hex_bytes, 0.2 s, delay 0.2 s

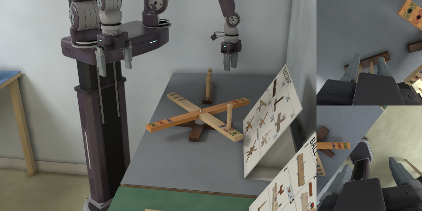R -160 403 1206, 0 100 0, -77 0 -64, 94. L 316 568 1668, 0 100 1, -70 1 -72, 44. Base. Camera 739, -2 41 91, 100 4 0

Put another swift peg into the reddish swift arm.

7BC7FC7EC8008128000007C67F67F17FE8128008725BF861809
